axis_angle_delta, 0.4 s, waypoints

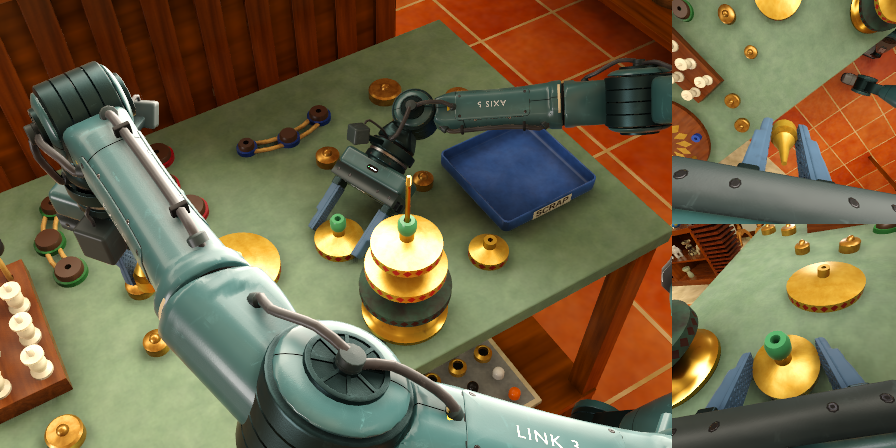R 576 -90 17, 17 85 -50, 98 -20 0, 70. L 592 224 295, -1 0 -100, -99 -11 1, 27. Base. Camera 195 504 891, 35 -54 -77, -87 -49 -5

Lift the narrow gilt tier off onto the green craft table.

right position: 0.0 0.0 -0.3; rotation: -0.94 0.33 0.13 0.1; gripper: 8.6
left position: 0.0 0.0 0.0; gripper: 0.0
base: 0.0 0.0 0.0
